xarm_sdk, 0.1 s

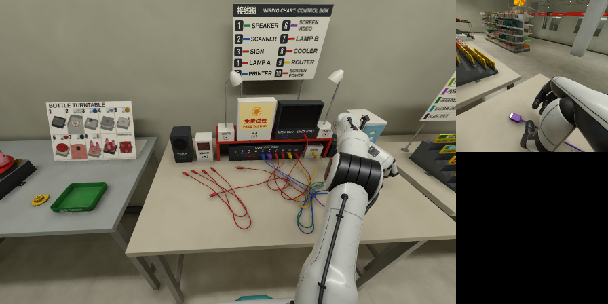R 598 -559 54, 18 -43 -88, -89 -45 4, 19, tips 24 38 155, 24 95 157, 9 62 105, -14 57 94, -31 56 84. Base. Head -3 37. Camera 29 150 622, 80 -4 -60, -5 -100 0
arm.set_servo_cartesian([598.1, -559.2, 54.4, 177.7, -27.7, -62.2])
arm.set_gripper_position(117)
arm.move_thumb(23.6, 38.3, 154.8)
arm.move_index(24.0, 94.8, 156.8)
arm.move_middle(9.1, 62.0, 105.3)
arm.move_ring(-14.2, 57.0, 93.9)
arm.move_little(-30.7, 55.5, 84.4)
base.move(0.0, 0.0, 0.0)
head.move(-2.9, 36.9)

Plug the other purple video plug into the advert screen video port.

arm.set_servo_cartesian([617.5, -586.8, 34.4, 179.8, -30.4, -65.7])
arm.set_gripper_position(116)
arm.move_index(23.9, 94.4, 156.7)
arm.move_middle(9.1, 62.1, 105.5)
arm.move_ring(-14.4, 57.8, 93.2)
arm.move_little(-29.8, 55.6, 84.1)
base.move(0.1, 0.0, 0.0)
